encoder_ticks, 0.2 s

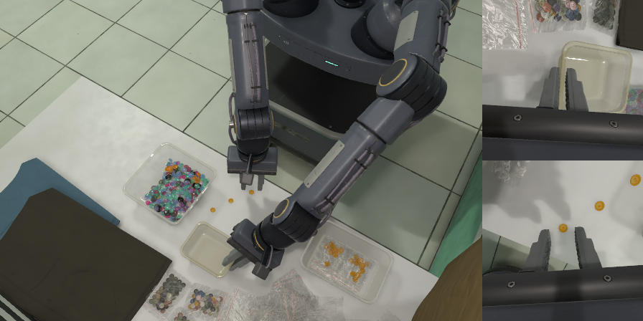R joints -25 73 -3 71 -23 39 11, 550 53 42, 10 6 -99, 50 -86 0, 29. L joints 10 79 12 48 -2 30 -5, 737 117 35, 42 -42 -80, 3 -88 47, 7. Torso joints 113. Camera 961 305 968, -42 -29 -86, -55 83 -1
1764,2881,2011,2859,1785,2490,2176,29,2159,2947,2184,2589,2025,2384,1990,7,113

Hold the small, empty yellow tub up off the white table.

1764,2881,2011,2859,1785,2490,2176,29,2165,2910,2194,2617,2023,2407,1973,5,113
